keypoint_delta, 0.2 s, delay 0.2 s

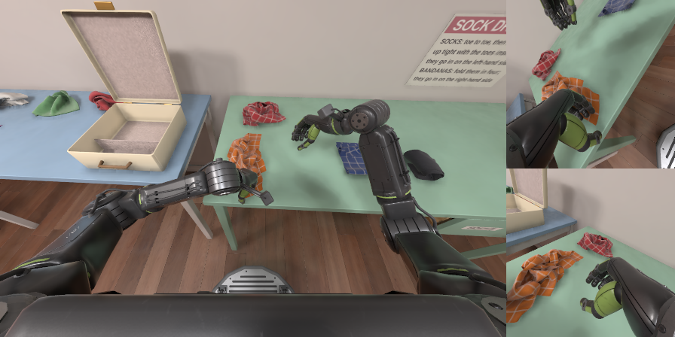R 155 401 428, -39 92 -3, -21 -6 98, 30, tips 15 24 124, 21 69 125, 4 70 126, -13 70 122, -27 72 109. L -22 507 281, -9 99 -7, -45 -10 -89, 35, tips 15 -21 124, 21 -72 126, 4 -72 125, -13 -72 122, -28 -74 109. Base. Head 0 52. Camera 720, 0 79 61, 100 0 0

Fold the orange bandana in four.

R501500500500500505501501496t500500500i500499500m500499500r500499500l500500500 L522503524496498495489499508t500499500i500500500m500501500r500500500l500500500 B500500500
